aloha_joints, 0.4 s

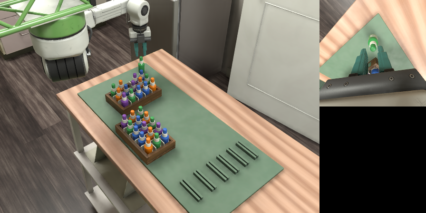R joints -68 74 86 57 -75 -85 130, 822 351 124, -1 -1 -100, 88 -48 0, 26. Torso joints 605. Base. Camera 62 -747 992, 46 58 -67, 78 -62 0
[-1.195, 1.298, 1.500, 1.003, -1.309, -1.490, 2.264, 0.28, 0.605, 0.000, 0.000, 0.000]

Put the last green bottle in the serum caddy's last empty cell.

[-1.191, 1.286, 1.505, 0.995, -1.293, -1.469, 2.286, 0.28, 0.605, 0.000, 0.000, 0.000]
